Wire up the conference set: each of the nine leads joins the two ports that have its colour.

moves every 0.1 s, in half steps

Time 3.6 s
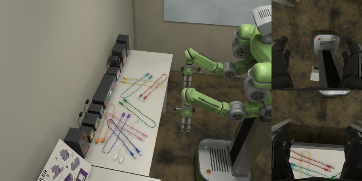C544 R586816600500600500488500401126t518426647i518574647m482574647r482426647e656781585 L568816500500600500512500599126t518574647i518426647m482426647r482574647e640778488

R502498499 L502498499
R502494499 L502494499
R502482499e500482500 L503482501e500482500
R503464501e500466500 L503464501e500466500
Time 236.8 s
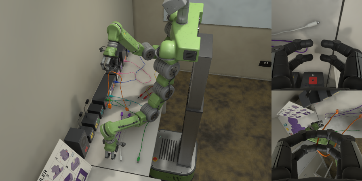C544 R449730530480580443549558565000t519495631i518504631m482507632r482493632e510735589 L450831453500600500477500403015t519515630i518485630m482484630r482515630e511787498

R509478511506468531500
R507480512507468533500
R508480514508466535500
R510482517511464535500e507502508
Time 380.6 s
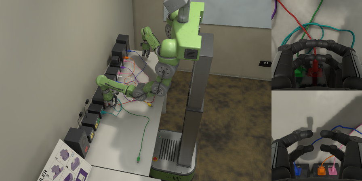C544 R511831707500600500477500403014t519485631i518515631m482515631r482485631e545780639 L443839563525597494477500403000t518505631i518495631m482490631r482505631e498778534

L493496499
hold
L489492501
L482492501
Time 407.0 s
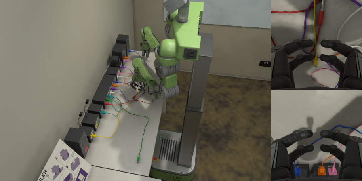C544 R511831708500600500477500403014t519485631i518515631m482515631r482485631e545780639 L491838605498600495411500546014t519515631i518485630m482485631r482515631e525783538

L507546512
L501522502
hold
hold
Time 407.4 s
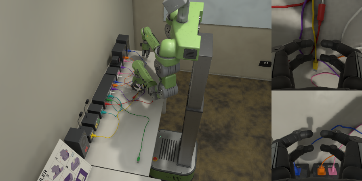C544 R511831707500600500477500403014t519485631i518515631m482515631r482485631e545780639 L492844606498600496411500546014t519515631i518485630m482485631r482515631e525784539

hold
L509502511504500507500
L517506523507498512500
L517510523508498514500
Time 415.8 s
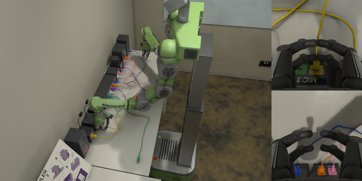C544 R511831707500600500477500403014t519485631i518515631m482515631r482485631e545780639 L431841512511599498476501403000t519507632i518493632m482492631r482507631e501782515

hold
hold
hold
L487494501
L478492501
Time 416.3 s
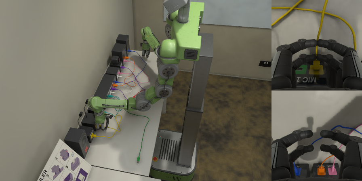C544 R511831707500600500477500403014t519485631i518515631m482515631r482485631e545780639 L430841512511599498476501403000t519507632i518493632m482492631r482507631e500782515

L471492502
L472494504
L472492504
hold
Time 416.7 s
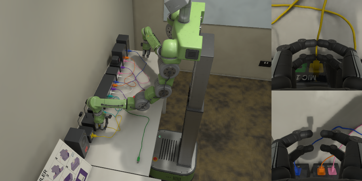C544 R512831707499600501477500403014t519485631i518515631m482515631r482485631e545780639 L429840512511599498476501403000t519507632i518493632m482492631r482507631e498781516

hold
L470492503
L468492504499500503500
hold
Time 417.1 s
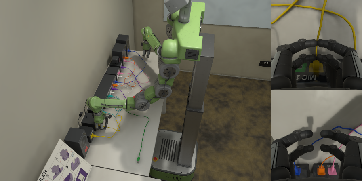C544 R512831707499600501477500403014t519485631i518515631m482515631r482485631e545780639 L429840512511599498476501403000t519507632i518493632m482492631r482507631e497781516

L470492503
L476492502
L482494501
L488496500
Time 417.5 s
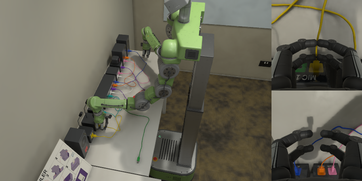C544 R511831707500600501477500403014t519485631i518515631m482515631r482485631e545780639 L429840512511599498476501403000t519507632i518493632m482492631r482507631e498781516

L493496499
hold
hold
hold
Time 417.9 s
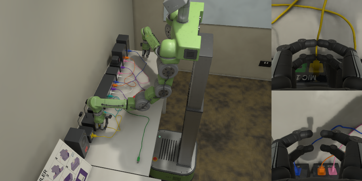C544 R511831707500600500477500403014t519485631i518515631m482515631r482485631e545780639 L429840512510599498476500403000t519507632i518493632m482492631r482507631e499782516

Lt500484487i500524481m500523483r500477482
Lt500493493i500512490m500512491r500488491
Lt500504498i500497497m500499498r500502498
Lt500508499i500492499m500493500r500508500
Lt500508500i500490500m500492500r500509500
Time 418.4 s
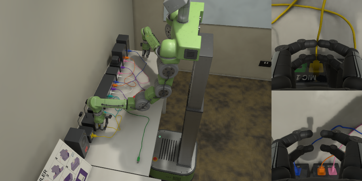C544 R511831707500600500477500403014t519485631i518515631m482515631r482485631e545780639 L429840512510599498476500403002t519510630i518492629m482490630r482509630e499782516

Lm500492501r500509501
Lt500502500i500497501m500495500r500506500
Lr500501500
Lm500501500r500498500
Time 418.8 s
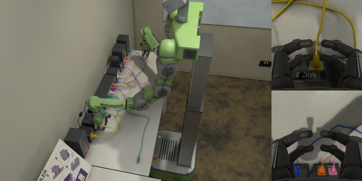C544 R510831707500600500477500403014t519485631i518515631m482515631r482485631e545780639 L427840512510599498476500403016t519516631i518484631m482483631r482518631e498781516

Lm500502500
L508486498m500503500
L512462498
L526450513500494500500
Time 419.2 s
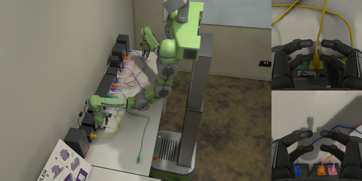C544 R511831707500600500477500403014t519485631i518515631m482515631r482485631e545780639 L429836512510599498476500403015t519516630i518485631m482485631r482515631e500781516

L547456543500484500500
L562472571501476502500
L566488585501470502500
L563498593501468502500
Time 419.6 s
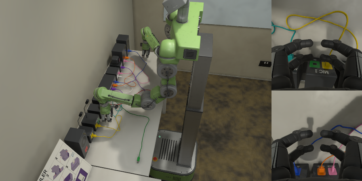C544 R511831707500600500477500403014t519485631i518515631m482515631r482485631e545780639 L439830522509600499489500401015t519516630i518485631m482485631r482515631e511783519

L560500595501466502500
L560502595501464502500
L560502595501462502500
L562502594501460502500
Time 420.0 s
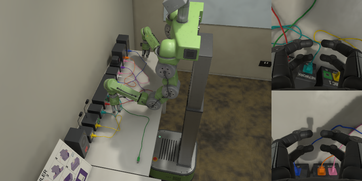C544 R511831707500600500477500403014t519485631i518515631m482515631r482485631e545780639 L451830543506600500515499401015t519516630i518485631m482485631r482515631e520787522

L562502594501460502500
L560502595501460502500
L560500595501460502500
L557500594501460502500
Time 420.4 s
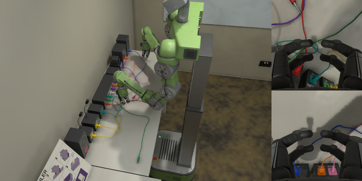C544 R511831707500600500477500403014t519485631i518515631m482515631r482485631e545780639 L466830566503600501547499412015t519516630i518485631m482485631r482515631e525790524

L557500594501462502500
L559500593501462502500
L559500593501464502500
L558500591501466502500
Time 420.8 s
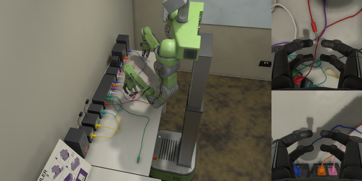C544 R511831707500600500477500403014t519485631i518515631m482515631r482485631e545780639 L476831583501600501567500426015t519516630i518485631m482485631r482515631e525791529

L558500591500468500500
L552516581500472500500
L540542563500476500500
L525560536500484500500
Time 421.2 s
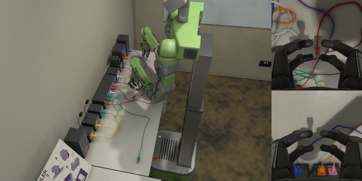C544 R511832708500600500477500403014t519485631i518515631m482515631r482485631e545780639 L488835603500600499583499444015t519516630i518485631m482485631r482515631e524791537

L509560509503492501500
L502544495
L499520494
L501504497
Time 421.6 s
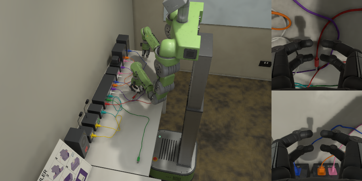C544 R511831707500600500477500403014t519485631i518515631m482515631r482485631e545780639 L489844604500600500585500447015t519516630i518485631m482485631r482515631e525792536

L502500499
hold
L498502492500502500500
L493506479
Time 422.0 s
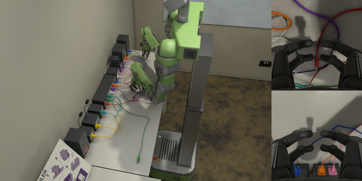C544 R511832708500600500477500403014t519485631i518515631m482515631r482485631e545780639 L489845604500600500584500446015t519516630i518485631m482485631r482515631e525792536

L491512475500504500500
L493518479
L494520485500502500500
L499520489
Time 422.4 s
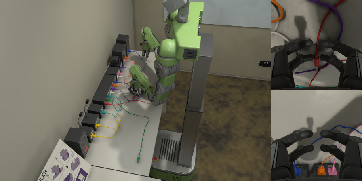C544 R511831707500600500477500403014t519485631i518515631m482515631r482485631e545780639 L487848600500600500583500445015t519516630i518485631m482485631r482515631e526793533

L499516494
hold
hold
hold
hold
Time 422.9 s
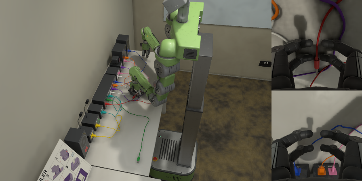C544 R511831707500600500477500403014t519485631i518515631m482515631r482485631e545780639 L487850599500600500583500444015t519516630i518485631m482485631r482515631e526793533

Lt500498500i500503500m500503500r500497500
Lt500496500i500505500m500505500r500495500
Lt500496500i500505500m500505500r500495500
Lt500496500i500505500m500505500r500495500
Lt500496500i500505500m500505500r500495500
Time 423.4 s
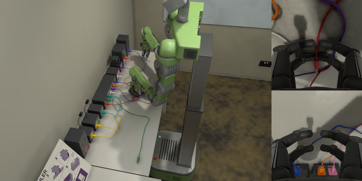C544 R511831707500600500477500403014t519485631i518515631m482515631r482485631e545780639 L487850599500600500583500444007t519512630i518489631m482489631r482511631e526793533

Li500505500m500501500r500499500
Lt500496500i500505499m500500499r500500499
Lt500496500i500506500
Lt500495500i500506499
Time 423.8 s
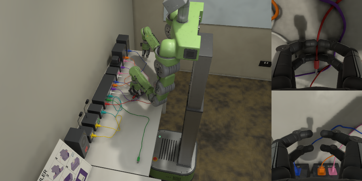C544 R511831707500600500477500403014t519485631i518515631m482515631r482485631e545780639 L487850599500600500583500444000t519508631i518493632m482490631r482511631e526793533

Lt500500499i500504499
Lt500493494i500511492m500510494r500489494
Lt500487489i500520484m500519487r500480487
Lt500482486i500526477m500525481r500475481
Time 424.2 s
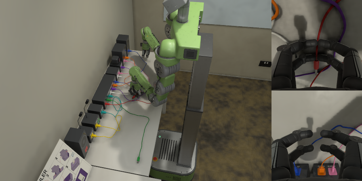C544 R511831707500600500477500403014t519485631i518515631m482515631r482485631e545780639 L487850599500600500583500444000t519508631i518494632m482492629r482508630e526793533

Lt499485489i500522483m500520487r500481486
Lt499489493i500516489m500514492r500487492
Lt499491494i500514491m500511494r500489494
Lt500489493i500516489m500514492r500487492
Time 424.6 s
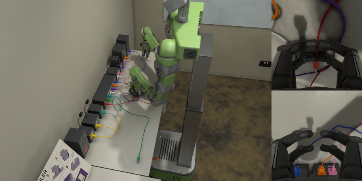C544 R511831707500600500477500403014t519485631i518515631m482515631r482485631e545780639 L487850599500600500583500444000t518508631i518494632m482492630r482508630e526793533

Lt500487492i500519487m500516490r500484490
L502498499t500488492i500518487m500515490r500485490
L502490499t500490494i500515490m500513493r500488493
L502482499t500488492i500518487m500515490r500485490
L501472497t500491494i500514490m500511493r500489493
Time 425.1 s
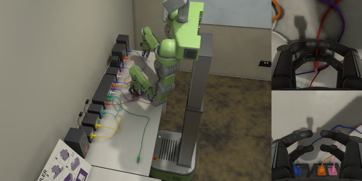C544 R511831707500600500477500403014t519485631i518515631m482515631r482485631e545780639 L487848599500600500583500444000t518508631i518494632m482492630r482508630e526793533

L503466496
L503476496
hold
Lm500512493
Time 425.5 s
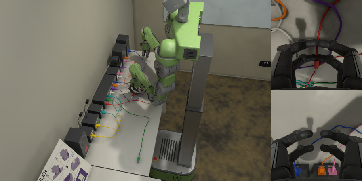C544 R511831707500600500477500403014t519485631i518515631m482515631r482485631e545780639 L487844599500600500583500444000t518508631i518494632m482492630r482508630e526793533

hold
L501494497
L497472490
L493450479500502500500
L484442454500510500500t500490493i500515489m500513492r500487492
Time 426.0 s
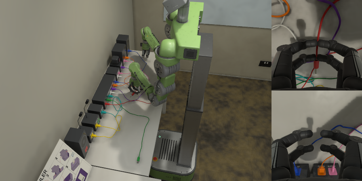C544 R511831708500600500477500403014t519485631i518515631m482515631r482485631e545780639 L486838597500600500583500444000t518508631i518494632m482492630r482508630e526792533

L475448427500516500500t500488492i500518487m500515490r500485490
L467468408500520500500t500487491i500520485m500518488r500483488
L462488400497522499500t500485489i500522483m500520486r500481486
L459498397497522499500t500484488i500524480m500522484r500479484
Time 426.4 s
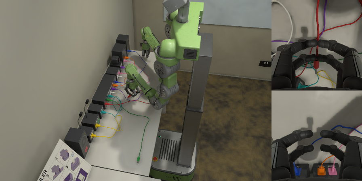C544 R511831707500600500477500403014t519485631i518515631m482515631r482485631e545780639 L479831580500600500574500433000t518508631i518494632m482492630r482508630e528792525

L454502397498524501500t500482486i500526478m500523482r500477482
L447502401498526501500e509490479
Re499504503 L440500405498526501500
L433500409498524501500r500477483
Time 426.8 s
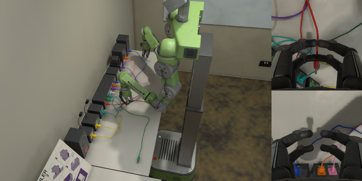C544 R511831707500600500477500403014t519485631i518515631m482515631r482485631e545780639 L469831561500600501563500422000t518507631i518494632m482493630r482508629e530791520

L429502414498524501500
L427500415498524501500
L428500412498526501500
L435500408498526501500
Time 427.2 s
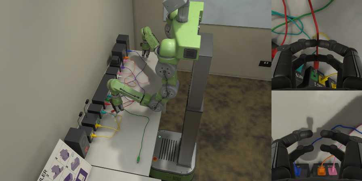C544 R511831707500600500477500403014t519485631i518515631m482515631r482485631e545781639 L453831543501600501548500412000t518507631i518494632m482493630r482508629e522790520

L443500401498526501500
L458498393499528503500
L474498388499528503500
L487500386498528501500
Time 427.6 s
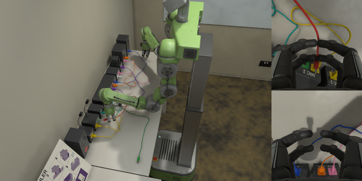C544 R511831707500600500477500403014t519485631i518515631m482515631r482485631e545781639 L442831519500600501527501404000t518507631i518494632m482493630r482508629e516788517

L495500384498530501500
L497500385498530501500
L496498383498530501500
L493500385498528501500
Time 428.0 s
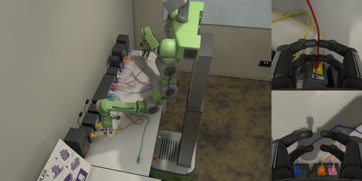C544 R511831707500600500477500403014t519485631i518515631m482515631r482485631e545781639 L440831498500600501508501400000t518507631i518494632m482493630r482508629e513786511

L489500385498528501500
L482500386498526501500
L475502393498524501500
L463518409497520499500
